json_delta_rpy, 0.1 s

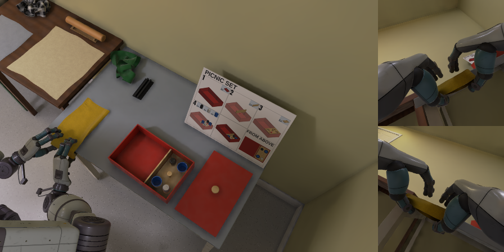R 487 -91 -2, 87 32 -37, 35 13 93, 66, tips 22 13 154, 30 101 155, 6 98 155. L 483 -11 2, 86 -33 -38, -36 13 -92, 60, tips 22 -16 153, 30 -97 154, 6 -97 155. Base. Camera 328 -809 1287, 38 23 -90, 55 -84 1

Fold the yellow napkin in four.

{"right": {"position": {"x": -3.8, "y": 0.1, "z": 1.7}, "grip": 0.50, "index": {"index_x": 0.0, "index_y": -1.3, "index_z": 0.0}, "middle": {"middle_x": 0.0, "middle_y": -1.4, "middle_z": 0.0}}, "left": {"position": {"x": -3.5, "y": 0.5, "z": 1.2}, "grip": 0.44, "index": {"index_x": 0.0, "index_y": 1.4, "index_z": 0.0}, "middle": {"middle_x": 0.0, "middle_y": 1.4, "middle_z": 0.0}}}
